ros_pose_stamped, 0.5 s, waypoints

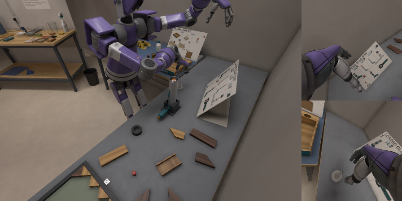R 312 265 968, 1 -1 -100, 52 85 0, 58, tips 15 10 125, 24 83 125, 6 83 125, -10 40 66. L 464 321 1333, 0 0 -100, -100 0 0, 96, tips 15 12 123, 21 -106 124, 4 -106 125, -13 -107 122. Base. Camera 789 -593 1546, -52 53 -67, 74 68 -3
right_pose: {position: {x: 0.3121, y: 0.2650, z: 0.9676}, orientation: {x: 0.271, y: 0.962, z: -0.004, w: 0.009}}
right_gripper: {position: 0.0583}
right_thumb: {thumb_x: 0.0151, thumb_y: 0.0102, thumb_z: 0.1246}
right_index: {index_x: 0.0242, index_y: 0.0835, index_z: 0.1252}
right_middle: {middle_x: 0.0060, middle_y: 0.0834, middle_z: 0.1250}
right_ring: {ring_x: -0.0099, ring_y: 0.0404, ring_z: 0.0661}
left_pose: {position: {x: 0.4642, y: 0.3209, z: 1.3334}, orientation: {x: -0.707, y: 0.707, z: 0.001, w: 0.001}}
left_gripper: {position: 0.0960}
left_thumb: {thumb_x: 0.0150, thumb_y: 0.0120, thumb_z: 0.1231}
left_index: {index_x: 0.0211, index_y: -0.1057, index_z: 0.1242}
left_middle: {middle_x: 0.0040, middle_y: -0.1062, middle_z: 0.1253}
left_ring: {ring_x: -0.0125, ring_y: -0.1069, ring_z: 0.1215}
base: {forward: 0.0000, left: 0.0000, turn_left: 0.000}

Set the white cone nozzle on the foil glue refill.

right_pose: {position: {x: 0.3090, y: 0.2700, z: 0.8460}, orientation: {x: 0.262, y: 0.965, z: 0.001, w: -0.003}}
right_gripper: {position: 0.0579}
right_thumb: {thumb_x: 0.0151, thumb_y: 0.0100, thumb_z: 0.1246}
right_index: {index_x: 0.0242, index_y: 0.0836, index_z: 0.1252}
right_middle: {middle_x: 0.0059, middle_y: 0.0839, middle_z: 0.1249}
right_ring: {ring_x: -0.0099, ring_y: 0.0405, ring_z: 0.0658}
left_pose: {position: {x: 0.4642, y: 0.3206, z: 1.3337}, orientation: {x: -0.707, y: 0.707, z: 0.000, w: 0.001}}
